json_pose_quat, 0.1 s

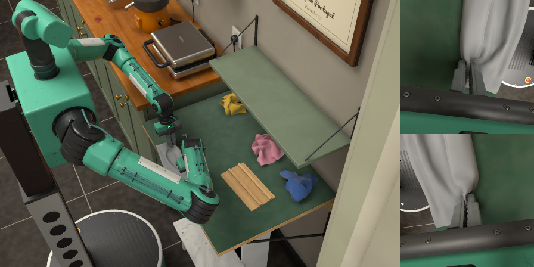R 452 -125 16, 0 26 -97, 100 0 0, 3. L 452 50 18, -1 -26 -96, -100 0 1, 7. Base. Camera 25 -1251 1504, 28 63 -72, 89 -45 -5
{"right": {"position": [0.452, -0.125, 0.016], "rotation": [0.094, -0.701, -0.701, -0.092], "gripper": 0.003}, "left": {"position": [0.452, 0.050, 0.018], "rotation": [0.097, 0.703, -0.699, 0.092], "gripper": 0.007}, "base": [0.000, 0.000, 0.000]}

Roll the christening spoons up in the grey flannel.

{"right": {"position": [0.452, -0.124, 0.021], "rotation": [0.094, -0.701, -0.701, -0.093], "gripper": 0.000}, "left": {"position": [0.452, 0.050, 0.023], "gripper": 0.008}}
